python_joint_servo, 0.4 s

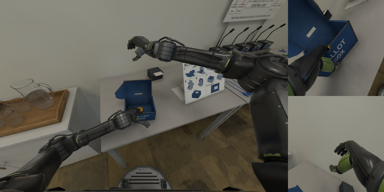R joints 102 26 -94 90 34 -27 78, 625 63 359, 47 51 -72, 65 35 67, 50, tips 15 15 124, 21 79 125, 4 79 125, -12 80 122, -28 82 109. L joints 35 29 -62 120 13 -84 54, 420 47 16, 6 -1 -100, -97 25 -6, 0, tips 18 -40 124, 21 -53 124, 4 -47 123, -11 -44 119, -27 -48 108. Torso joints 361. Base. Head 0 46. Camera 100 0 571, 69 0 -72, 0 -100 0
right.servo_j([1.778, 0.449, -1.645, 1.573, 0.601, -0.480, 1.364])
right.gripper.move(0.050)
right.move_thumb(0.015, 0.015, 0.124)
right.move_index(0.021, 0.079, 0.125)
right.move_middle(0.004, 0.079, 0.125)
right.move_ring(-0.012, 0.080, 0.122)
right.move_little(-0.028, 0.082, 0.109)
left.servo_j([0.616, 0.502, -1.084, 2.103, 0.225, -1.470, 0.950])
left.gripper.move(0.000)
left.move_thumb(0.018, -0.040, 0.124)
left.move_index(0.021, -0.053, 0.124)
left.move_middle(0.004, -0.047, 0.123)
left.move_ring(-0.011, -0.044, 0.119)
left.move_little(-0.027, -0.048, 0.108)
torso.move(0.361)
base.move(0.000, 0.000, 0.000)
head.move(-0.001, 0.803)

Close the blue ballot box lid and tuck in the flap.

right.servo_j([1.617, 0.278, -1.292, 1.430, 0.811, -0.949, 1.038])
right.move_thumb(0.015, 0.014, 0.124)
right.move_index(0.021, 0.080, 0.125)
left.servo_j([0.607, 0.503, -1.094, 2.083, 0.225, -1.456, 0.945])
left.move_thumb(0.021, -0.079, 0.101)
left.move_index(0.019, -0.033, 0.115)
left.move_middle(0.005, -0.040, 0.120)
left.move_ring(-0.012, -0.045, 0.119)
torso.move(0.360)
head.move(-0.004, 0.803)
